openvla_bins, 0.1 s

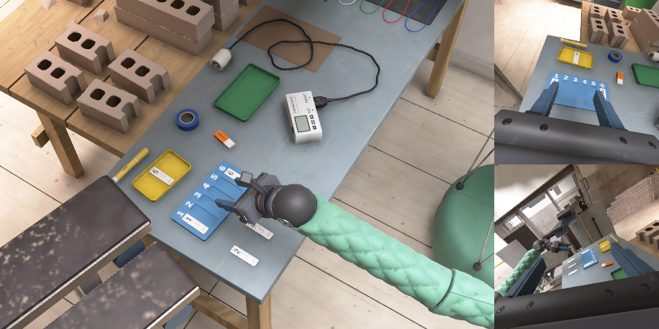R 146 -419 1604, -63 69 -35, -71 -33 61, 110. L -37 63 1496, -64 -9 77, 61 -67 43, 60. Camera 1424, -3 -55 -83

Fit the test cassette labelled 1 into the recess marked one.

done
